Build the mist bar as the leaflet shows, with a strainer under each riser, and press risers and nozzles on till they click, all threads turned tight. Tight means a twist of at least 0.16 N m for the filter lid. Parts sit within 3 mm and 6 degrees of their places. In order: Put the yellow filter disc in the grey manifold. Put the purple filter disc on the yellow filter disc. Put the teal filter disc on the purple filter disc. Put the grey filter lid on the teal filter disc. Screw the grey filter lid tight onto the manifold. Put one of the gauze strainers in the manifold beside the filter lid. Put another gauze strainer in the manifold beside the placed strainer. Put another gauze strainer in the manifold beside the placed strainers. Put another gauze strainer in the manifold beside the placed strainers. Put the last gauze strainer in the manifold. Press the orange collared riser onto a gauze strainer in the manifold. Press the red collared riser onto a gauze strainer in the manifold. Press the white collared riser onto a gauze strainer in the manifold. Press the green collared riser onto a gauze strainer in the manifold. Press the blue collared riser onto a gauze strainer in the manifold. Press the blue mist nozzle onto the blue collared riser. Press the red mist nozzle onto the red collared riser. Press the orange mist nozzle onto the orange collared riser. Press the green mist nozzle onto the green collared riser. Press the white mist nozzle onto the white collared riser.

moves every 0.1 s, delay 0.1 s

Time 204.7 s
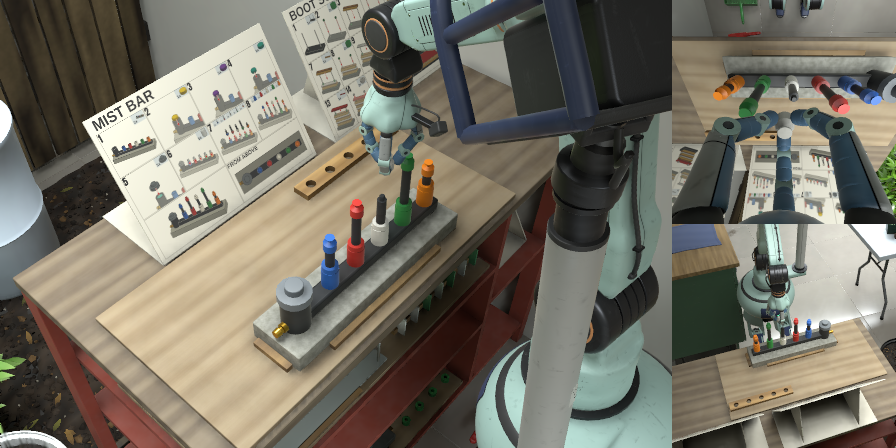C546 R521707480500600501405500469018t500484646i515508646m485508646e570603421

hold
R500500499
hold
R500501500t500509496i487493493m513493493
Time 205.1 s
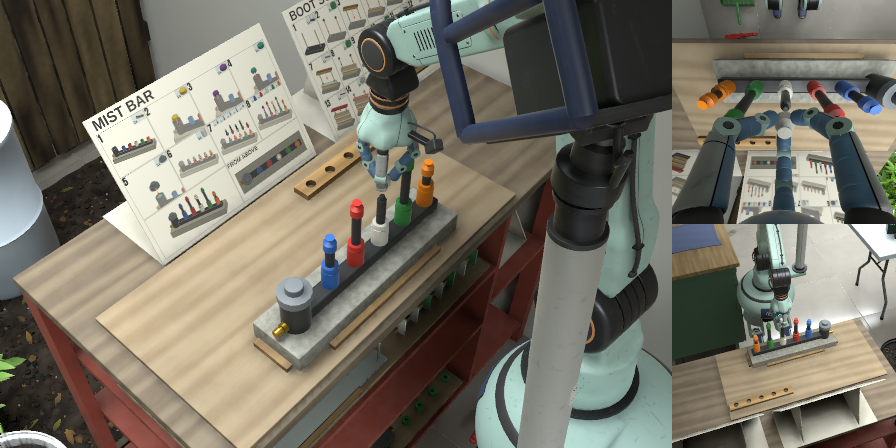C546 R521710478500600500405500469018t500484646i515508646m485508646e570603421

R499508500t500511495i484492491m516491491
R499514500
R499514500
R500511500
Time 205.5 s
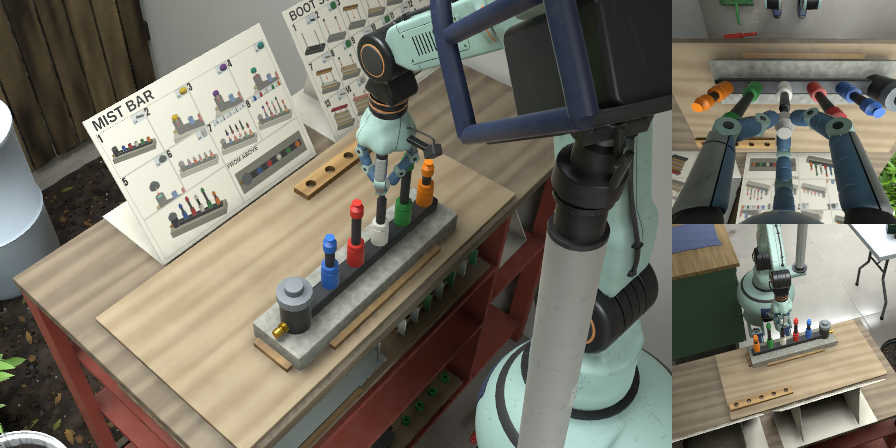C546 R521714478500600500405500469017t500484646i515508646m485508646e568604423

R500509499
R500509499
R500509500
R500510500
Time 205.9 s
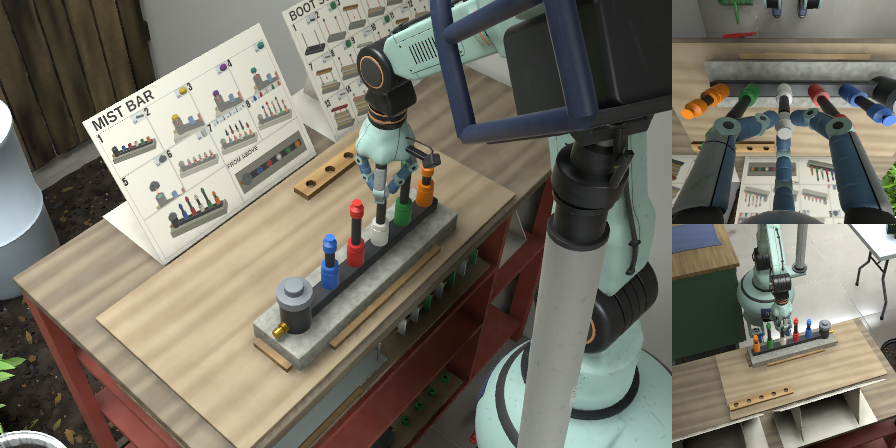C546 R521718478500600500405500469017t500484646i514508645m485508646e567605425

R500511500
R500512500
R500511500t500511495i486492493m516494492
hold
